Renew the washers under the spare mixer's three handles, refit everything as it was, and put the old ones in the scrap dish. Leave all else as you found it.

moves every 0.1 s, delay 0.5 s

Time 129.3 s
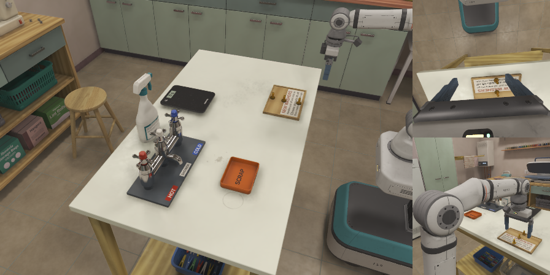C541 R629686565501600500464500407110e714625529

hold
R500499500
R500495500e500496500
R500491500e500490500
R500486500e500485500
R500482500e500481500
R500478500e500479500
R500474500e500478500
R500473500e500478500
R500474500e500478500
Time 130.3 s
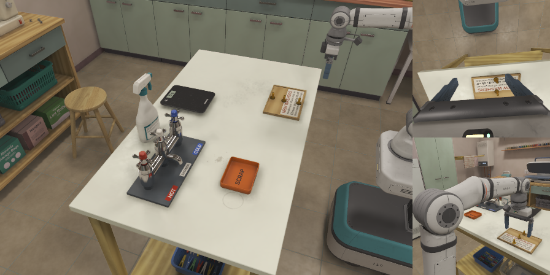C541 R629684565501600500464500407110e714623529

R500477500e500478500
R500479500e500478500
R500479500e500478500
R500479500e500478500
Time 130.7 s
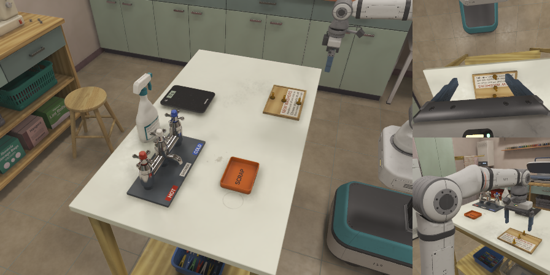C541 R629675565501600500464500407110e714615529

R500478500e500478500
R500477500e500478500
R500478500e500478500
R500478500e500478500
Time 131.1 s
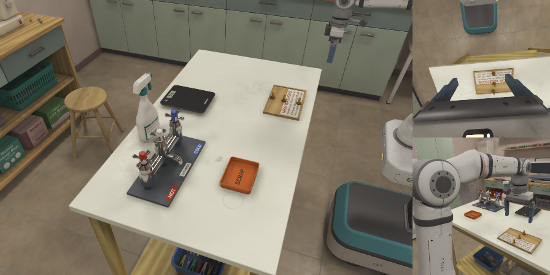C541 R629665565501600500464500407110e714606529

R500479500e500478500
R500478500e500478500
R501479500e500478500
R500478500e500478500
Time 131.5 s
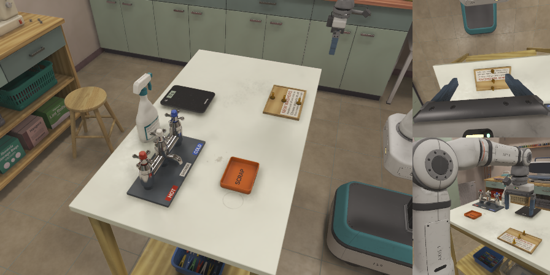C541 R629656565501600500464500407110e714597529

R500478500e500478500
R500478500e500478500
R500479500e500478500
R500478500e500478500
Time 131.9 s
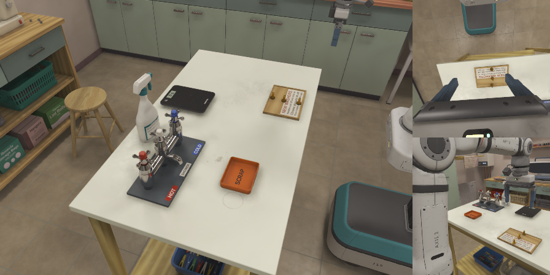C541 R629647565501600500464500407110e714587529

R500477500e500478500
R500477500e500478500
R500478500e500478500
R500478500e500478500
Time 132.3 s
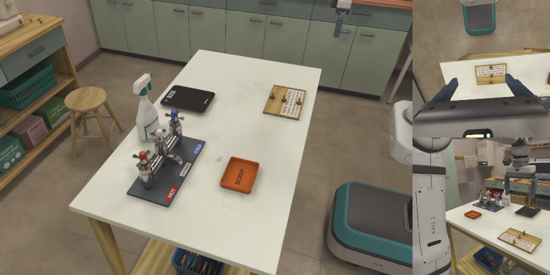C541 R629638565501600500464500407110e714578529

R500480500e500478500
R500483500e500478500
R500488500e500482500
R500493500e500490500
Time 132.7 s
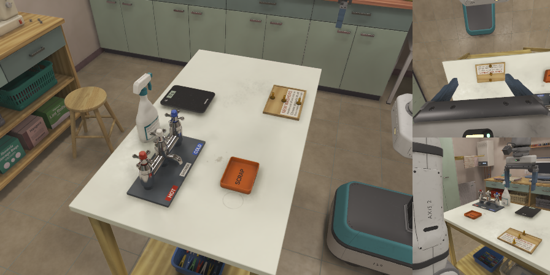C541 R629629565501600500464500407110e714569529

hold
hold
hold
B500500503
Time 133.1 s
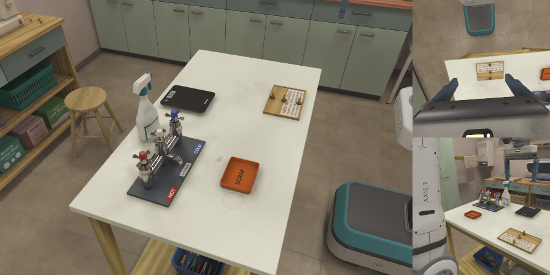C541 R629621565501600500464500407110e714560529

B500500511
B500500522
R501499499 B500500536
R500499498 B500500550
B500501563
B500501575
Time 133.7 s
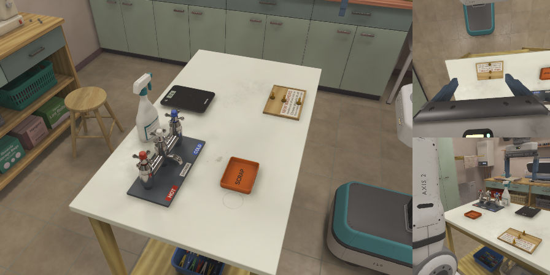C541 R629619565501600500464500407110e714557529

B501501586
R500500499 B501502595
B501502603
B501503609
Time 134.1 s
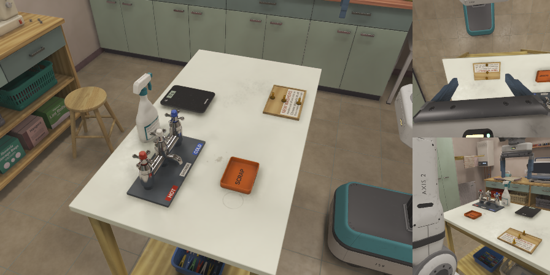C541 R627619559501600500469500405110e713557528

R500499500500499500500 B501505612
B501506616
R500500499 B501506617
B501508616
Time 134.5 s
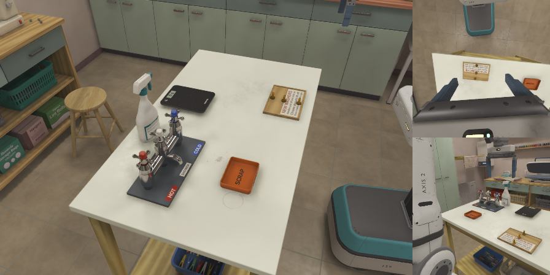C541 R622619541501600500485500401110e712557524

B502510611
B502511605
B500509598
B501511594
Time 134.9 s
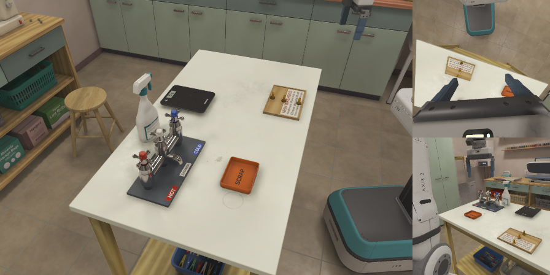C541 R619619514501600500509500400110e712557519

B504515579
B502512566
R499500504 B502511558
B503514544
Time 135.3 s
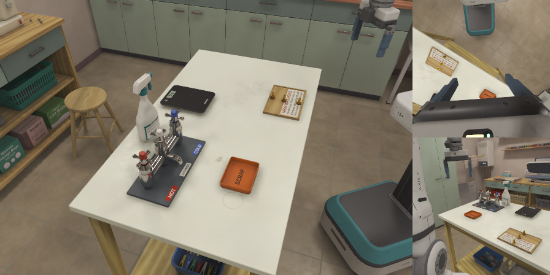C541 R624619485501600501533500406110e712557513

R499501496500501500500 B502515531
B499513519
R500498506 B500514513
R500499503 B504515513
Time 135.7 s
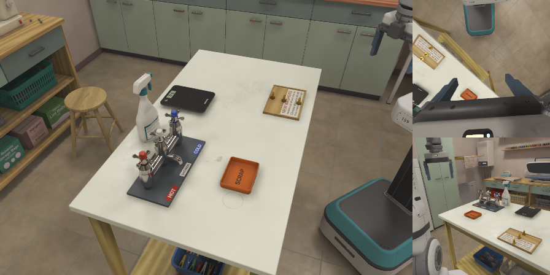C541 R633619463501600501551500414110e714557508

B511515519
R499501498 B517514523
B524514526
B529514532
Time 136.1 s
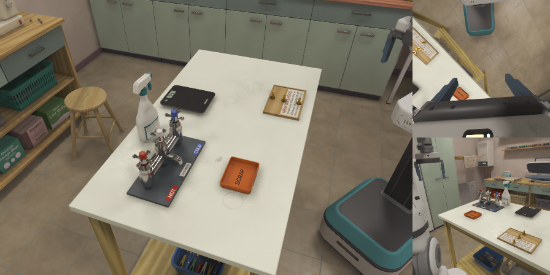C541 R637619455501600501557500418110e714557506

B535514541
B539514551
R501500499 B543515560
B547516569
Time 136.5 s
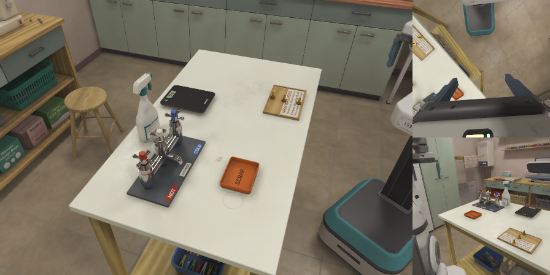C541 R639619446501600500563500422110e712557501

B551516576
B553517579
B554518582
B554519583
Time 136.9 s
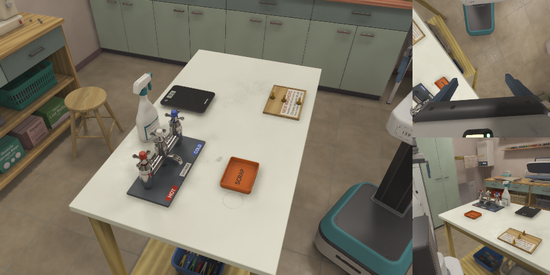C541 R637619426501600500571500430110e704557489

B553520582
B553522580
B550523574
B547524572
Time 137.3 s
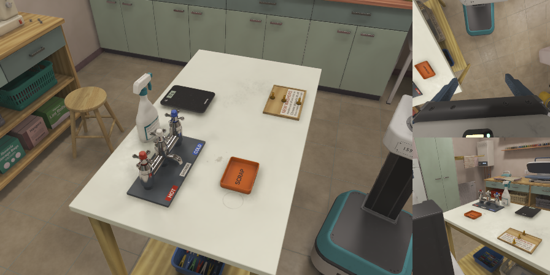C541 R641619395501600500583500445110e695557470

B543526566
B539528557
B534529548
B530531539
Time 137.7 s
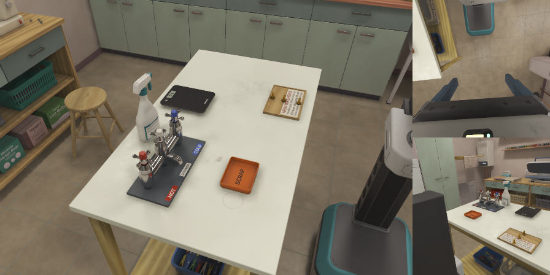C541 R653619362500600501593500464110e688557447

B525532529
B521533520
B516534510
R499499501 B511534500
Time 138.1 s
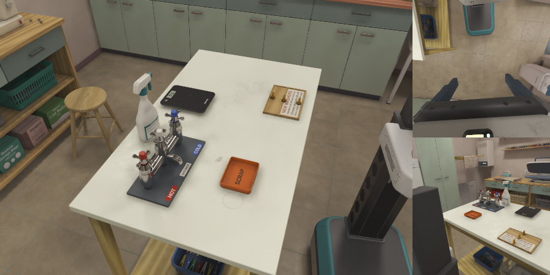C541 R669619336500600501599500484110e686557427

R499500500 B507535491
B507535485
B508535479
B510535469
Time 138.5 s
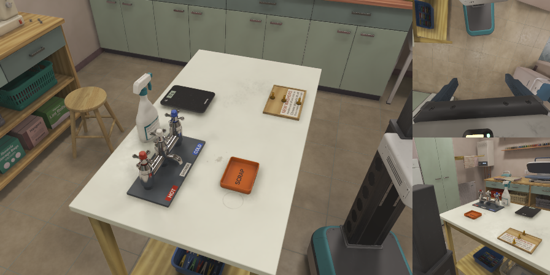C541 R680619324500600501600500495110e687557416

R499500500 B512534458
B514534445
R499500500 B515533431
B517533419
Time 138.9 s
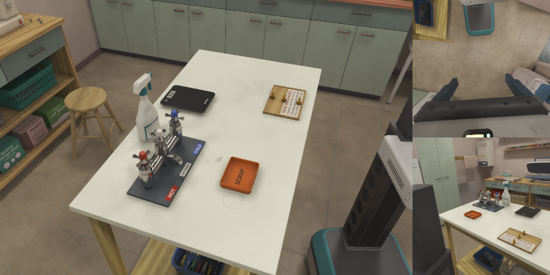C541 R681619322500600501600500496110e687557414

R499500500 B519532410
B520531402
B522530394
R499500500 B523529388
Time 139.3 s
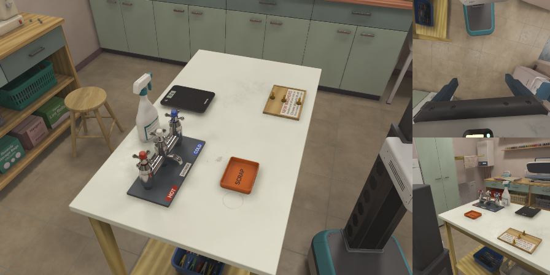C541 R678619319500600501600500494110e687557411

R499500500500501500500 B525527382
B526526375
B528524370
B529522364
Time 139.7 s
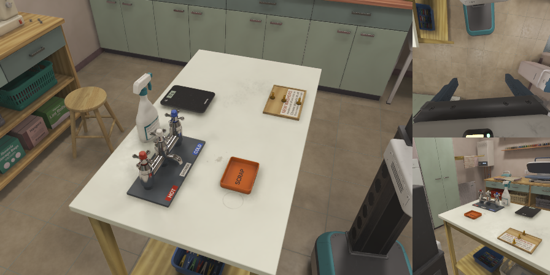C541 R664619316500600501599500483110e683557406

B530521359
R498501500 B529520354
B530517351
B530513350
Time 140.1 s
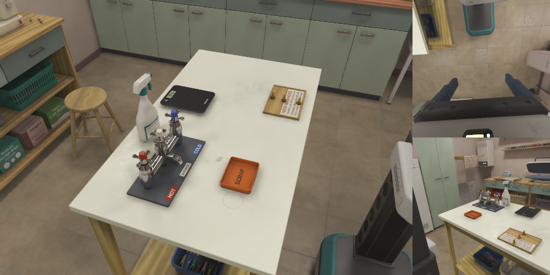C541 R642619315500600501594500465110e677557400

B527514347
B524512346
B527505356
R494501501 B528502356
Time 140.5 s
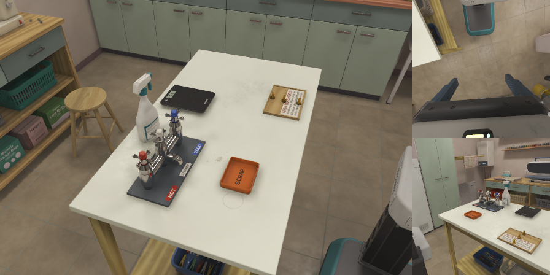C541 R615619318501600501584500445110e668557393

B525504353
B527499354
B529492369
B527494376
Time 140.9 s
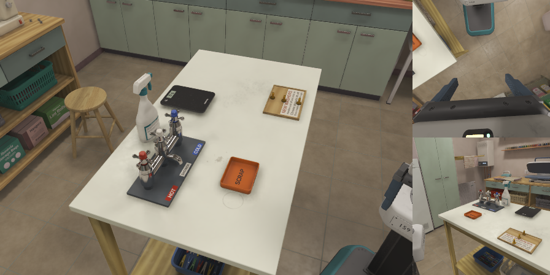C541 R586619330500600500566500425110e656557388

B524496378
B529488396
B530485412
B525492423
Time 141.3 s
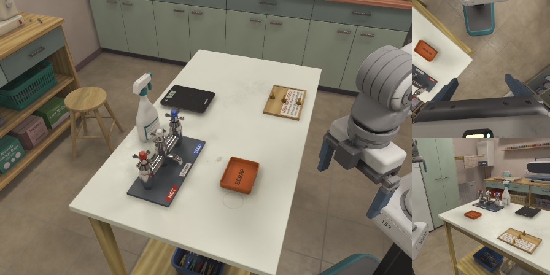C541 R560618351500600500542500409110e642557388

R509496490 B524490426
B524484445
B521485444
R501500499500499500500 B516486443
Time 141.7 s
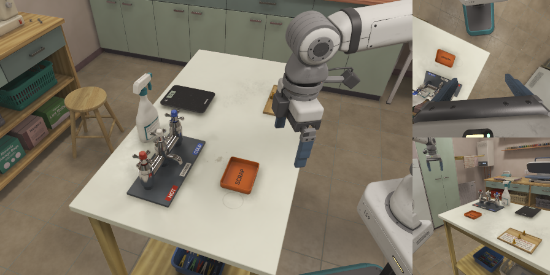C541 R539618382500600500512500401110e630557392

B516482452
B513480457
B510481458
R502498496 B508480461
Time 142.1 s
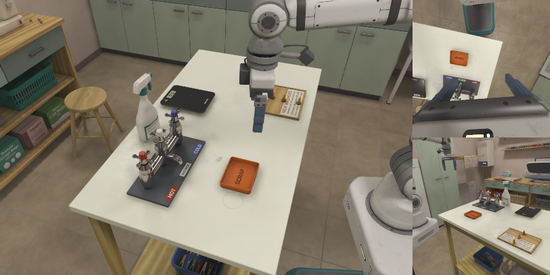C541 R526619408501600500490500400110e618557397

B508477471
B506477476
B504477477
B503476482
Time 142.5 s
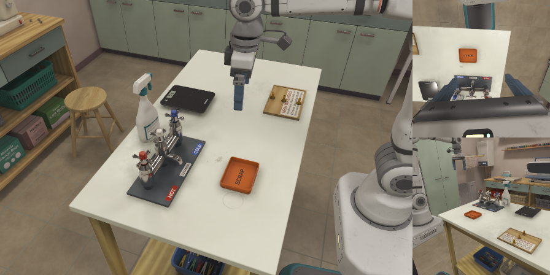C541 R521619428501600499476500403110e610557401

R500500500 B502476487
hold
hold
hold
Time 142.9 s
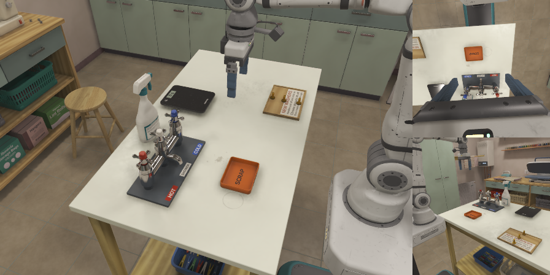C541 R520619439501600499466500406110e606557404

hold
hold
hold
R501499499
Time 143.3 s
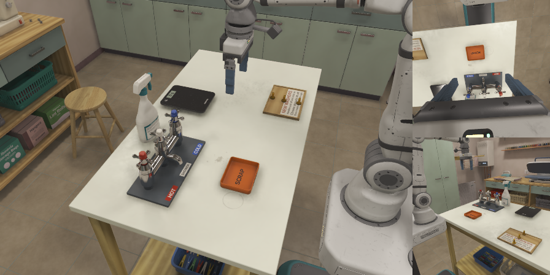C541 R520619442501600499464500407110e605557405

hold
hold
hold
R499500500500500500460 B500500500
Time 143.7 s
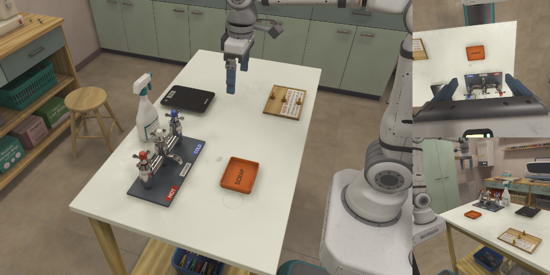C541 R520619442501600500464500407110e605557405

R493505503500500500460
R484510506500500500460
R472518510500500500460
R464523512500500500460
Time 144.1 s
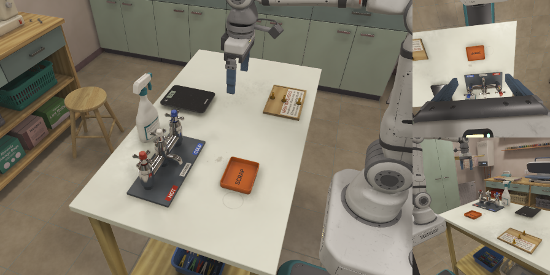C541 R521619442501600500464500407110e605557405

R459528514
R456529516
R455529516
R454529516
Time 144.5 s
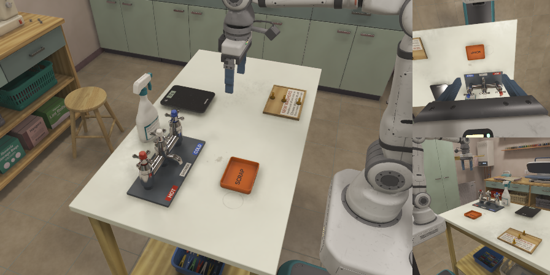C541 R518621443501600500464500407090e602558406

R455529516
R455530516
R455530516
R456529515501500501500
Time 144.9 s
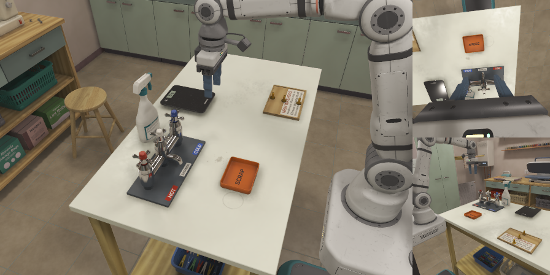C541 R502631448501600499464500407054e586563413

R459526514
R464523513
R473517510500500501500
R483511507
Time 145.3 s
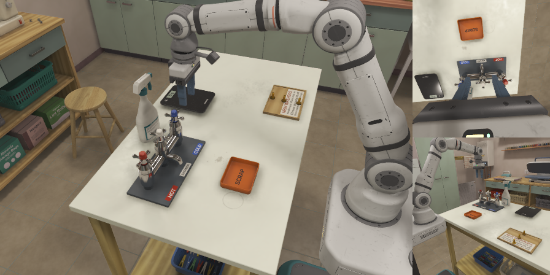C541 R483643455501600499464500407050e567573420

R493504503
hold
R500500500
hold
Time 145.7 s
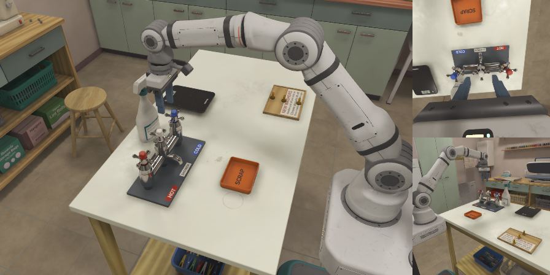C541 R466655461501600500464500407050e551587427

hold
R499502496500503500500
R496505491500507500500
R493509485500512500500
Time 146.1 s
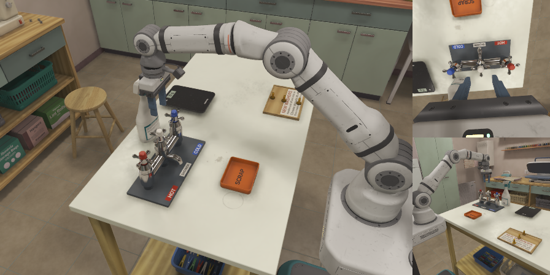C541 R461658463500600500464500407050e547592428

R491511481500516500500
R490513479500519500500
R489513478500520501500
R489514477500520501500
R490514477499520500500
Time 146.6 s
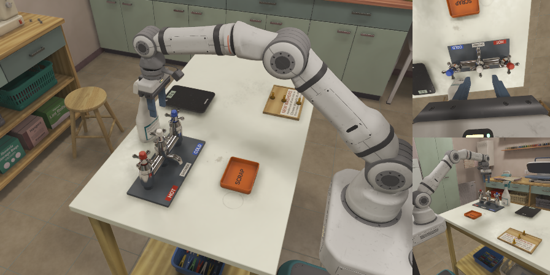C541 R460659462500600500459500409050e546592428

R490515477499519500500
R489514478500519500500
R490513479500518500500
R491511482500517500500
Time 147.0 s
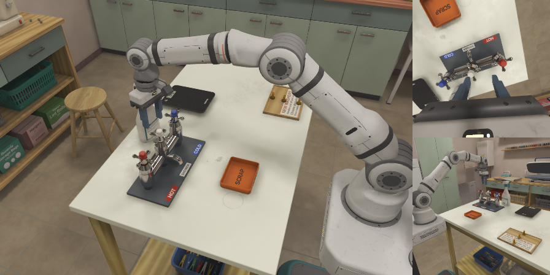C541 R456664453500600500438500422050e543594424

R493509487500513501500
R495505491500508501500
hold
hold
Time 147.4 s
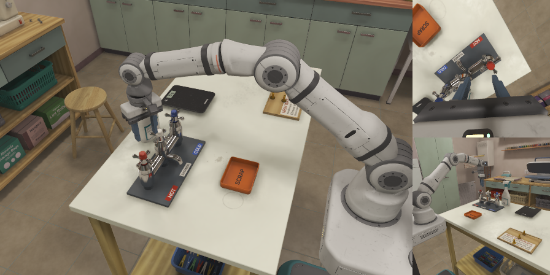C541 R452670444500600500418500442050e540596420

R500500500
hold
hold
R501506500
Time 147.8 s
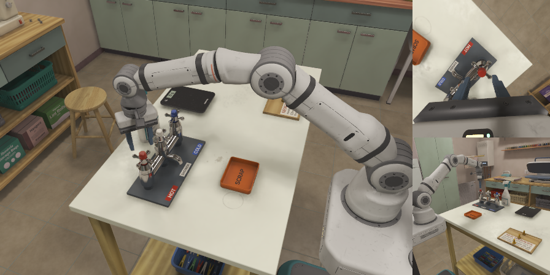C541 R448674438500600500409500459050e538599418

R501513500500501500500
R500521500
R500525500
R500523500
R501519500
R501514500
